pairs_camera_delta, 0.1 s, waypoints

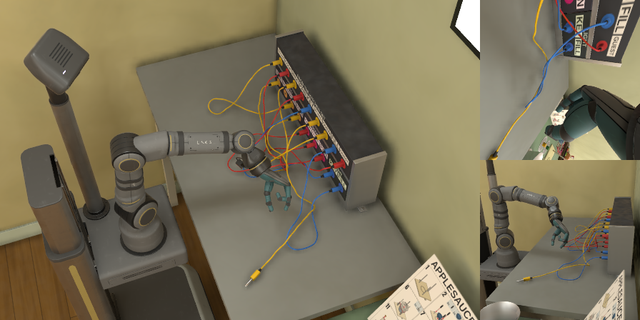R 110 134 1768, 2 100 5, 98 -3 19, 18, tips 12 18 105, 13 61 105, 5 36 62. Base. Camera 1580, -2 -64 -77

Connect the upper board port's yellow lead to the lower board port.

position x=-34 y=+108 z=-25 rotation rx=+0.3 ry=+30.4 rz=+26.0 grip=+1 thumb thumb_x=+0 thumb_y=+0 thumb_z=+0 index index_x=+0 index_y=+0 index_z=+1 middle middle_x=+0 middle_y=+0 middle_z=+0 | base forward=+0 left=+0 turn_left=+0.0
